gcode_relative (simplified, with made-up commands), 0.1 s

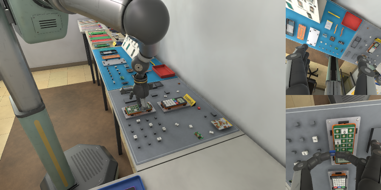R 299 -371 44, 1 0 -100, 34 94 0, 10, tips 0 -16 129, 23 95 135, 0 11 130, -23 95 135. L 596 52 429, 0 0 -100, 0 -100 0, 126, tips 0 76 145, 23 -74 147, 0 -74 147, -23 -74 147. Base. Camera -113 -866 557, 54 63 -56, 76 -65 0

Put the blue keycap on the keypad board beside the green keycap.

T1 G91 G1 X3.1 Y6.2 Z-2.1 A0.0 B0.0 C0.0 S6.1
T2 G91 G1 X-0.2 Y0.4 Z0.1
